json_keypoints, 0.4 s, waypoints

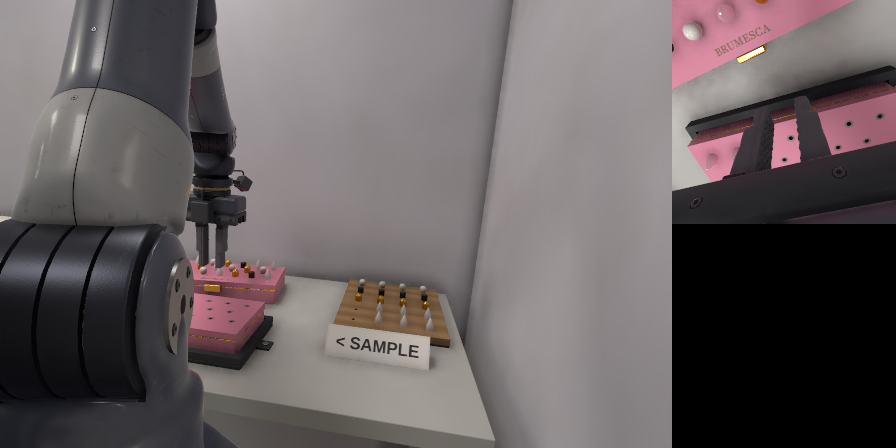R 387 282 963, 0 1 -100, 40 -92 -1, 21. Base. Camera -51 -260 1174, 83 52 -19, 54 -84 6
{"arm": {"points": [387.1, 281.2, 1082.5, 379.2, 301.2, 962.7, 395.7, 263.2, 962.4]}, "base": [0.0, 0.0, 0.000]}

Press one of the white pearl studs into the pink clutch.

{"arm": {"points": [517.2, 205.1, 1074.7, 509.7, 224.7, 954.8, 526.2, 186.6, 954.7]}, "base": [0.2, 0.0, 0.000]}
